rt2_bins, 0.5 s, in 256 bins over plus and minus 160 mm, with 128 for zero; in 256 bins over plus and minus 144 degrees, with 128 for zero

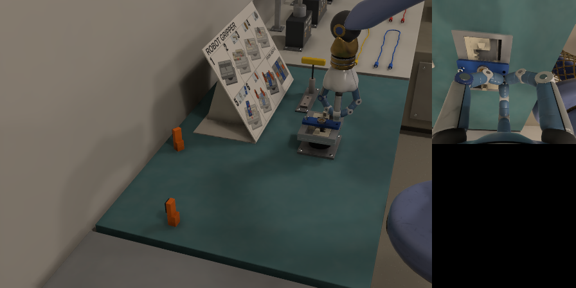R 398 -199 98, 0 0 -100, -90 43 0, 5, tips 0 -10 132, 10 5 132, -9 5 132. Camera 235 1071 817, 32 -78 -54, -94 -35 -4

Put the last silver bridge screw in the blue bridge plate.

0 128 128 121 128 128 128 255 128 128 128 128 128 128 128 128 128
